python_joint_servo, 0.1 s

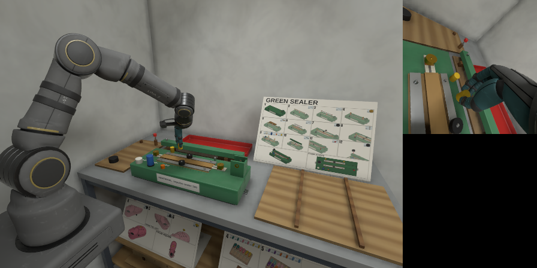R joints 1 26 -26 102 63 53 -102, 518 -73 117, 4 3 -100, 77 64 5, 10, tips 12 28 104, 20 50 106, 5 50 105. Torso joints 557. Base. Camera -125 -499 437, 84 43 -34, 44 -90 -3
arm.servo_j([0.014, 0.451, -0.453, 1.781, 1.104, 0.924, -1.783])
arm.gripper.move(0.010)
arm.move_thumb(0.012, 0.028, 0.104)
arm.move_index(0.020, 0.050, 0.106)
arm.move_middle(0.005, 0.050, 0.105)
torso.move(0.557)
base.move(0.000, 0.000, 0.000)

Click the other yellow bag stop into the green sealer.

arm.servo_j([0.180, 0.612, -0.470, 1.555, 1.103, 1.091, -1.829])
arm.gripper.move(0.000)
arm.move_thumb(0.014, 0.041, 0.099)
arm.move_index(0.019, 0.043, 0.103)
arm.move_middle(0.005, 0.045, 0.103)
base.move(0.000, 0.000, 0.001)
